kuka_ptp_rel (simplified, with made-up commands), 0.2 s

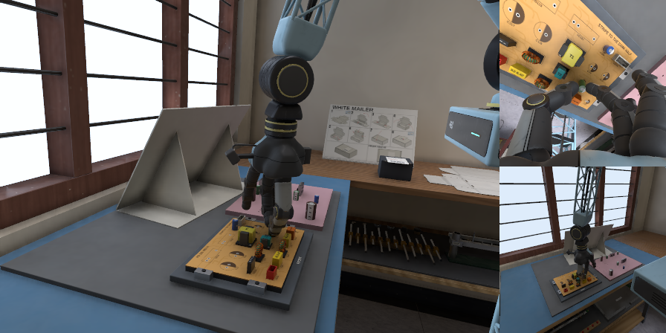R joints -32 38 -5 128 -4 14 88, 510 214 70, 3 -7 -100, 57 -82 7, 10, tips 0 -19 175, 30 94 176, 0 15 177, -30 98 175. Torso joints 597. Base. Camera 346 827 330, 33 -92 -23, -94 -35 6

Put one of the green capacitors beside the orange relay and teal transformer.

PTP_REL {A1 -0.01, A2 0.14, A3 0.00, A4 -0.06, A5 0.01, A6 -0.08, A7 0.01}
GRIP(0.0)
